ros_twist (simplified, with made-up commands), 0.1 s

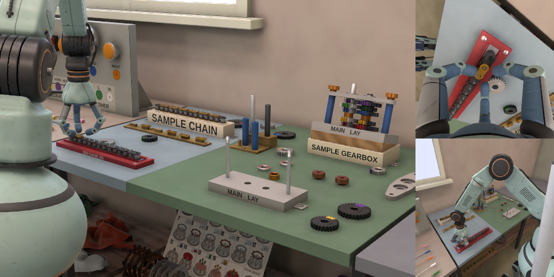R 352 320 36, -4 2 -100, 100 0 -4, 31, tips 0 -24 133, 20 12 132, -20 12 132. Base. Camera -635 -969 480, 73 62 -28, 64 -77 -1

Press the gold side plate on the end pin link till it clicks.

twist: {linear: {x: 0.050, y: 0.001, z: 0.001}, angular: {x: -0.04, y: -0.17, z: -0.04}}
gripper: {position: 0.031}
thumb: {thumb_x: 0.000, thumb_y: 0.000, thumb_z: 0.000}
index: {index_x: 0.000, index_y: 0.000, index_z: 0.000}
middle: {middle_x: 0.000, middle_y: 0.000, middle_z: 0.000}
cmd_vel: {linear: {x: 0.000, y: 0.000}, angular: {z: 0.00}}
